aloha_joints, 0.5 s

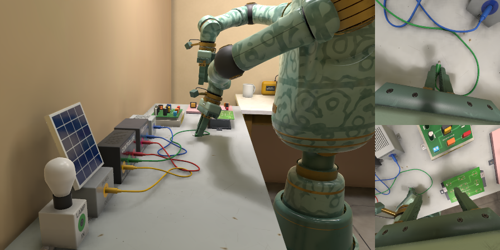R joints 121 69 -125 127 -119 88 -138, 385 -312 205, 8 -1 -100, -19 -98 0, 80. L joints 68 -23 -105 61 80 -100 146, 390 -161 28, 33 12 -94, 36 -93 1, 10. Torso joints 361. Base. Camera 337 984 358, 8 -96 -26, -100 -9 1
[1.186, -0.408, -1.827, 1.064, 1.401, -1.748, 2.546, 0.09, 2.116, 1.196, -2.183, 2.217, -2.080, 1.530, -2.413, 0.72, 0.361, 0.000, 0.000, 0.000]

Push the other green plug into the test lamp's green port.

[1.400, -0.213, -1.790, 1.533, 1.573, -2.045, 2.824, 0.00, 2.116, 1.195, -2.183, 2.217, -2.080, 1.530, -2.412, 0.72, 0.361, 0.000, 0.000, 0.000]
